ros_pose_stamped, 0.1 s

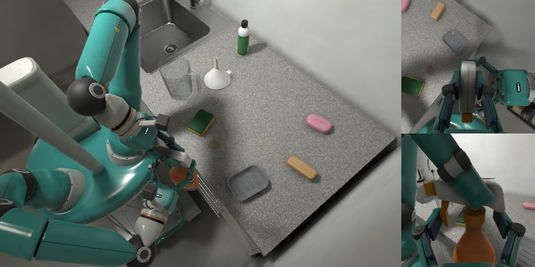R 342 245 222, -59 81 0, 81 59 0, 84. L 357 241 270, 47 33 -82, 59 -81 0, 24. Camera 612 198 788, -44 22 -87, 59 80 -10
right_pose: {position: {x: 0.3418, y: 0.2447, z: 0.2216}, orientation: {x: -0.320, y: -0.631, z: -0.321, w: 0.629}}
right_gripper: {position: 0.0840}
left_pose: {position: {x: 0.3571, y: 0.2413, z: 0.2704}, orientation: {x: -0.907, y: -0.295, z: -0.286, w: 0.090}}
left_gripper: {position: 0.0236}

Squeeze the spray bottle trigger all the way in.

right_pose: {position: {x: 0.3423, y: 0.2447, z: 0.2224}, orientation: {x: -0.320, y: -0.631, z: -0.321, w: 0.629}}
right_gripper: {position: 0.0440}
left_pose: {position: {x: 0.3566, y: 0.2409, z: 0.2719}, orientation: {x: -0.907, y: -0.295, z: -0.287, w: 0.090}}
left_gripper: {position: 0.0002}
